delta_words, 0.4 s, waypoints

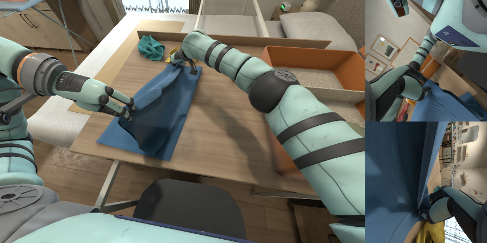R -21 384 543, 21 81 55, -96 7 26, 0, tips 16 36 102, 18 50 105, 3 47 105. L -132 219 142, 34 94 2, -94 33 12, 0, tips 11 -40 102, 18 -49 105, 1 -49 105. Base. Head 9 49. Camera 420, -2 87 50, 100 3 0

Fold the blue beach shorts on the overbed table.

R right 0 tipaway 0t503531480i498475487m501488494 L right 68 up 43 near 17 tipnear 2 cw 1 tipright 1t507469479i498528485m503512493
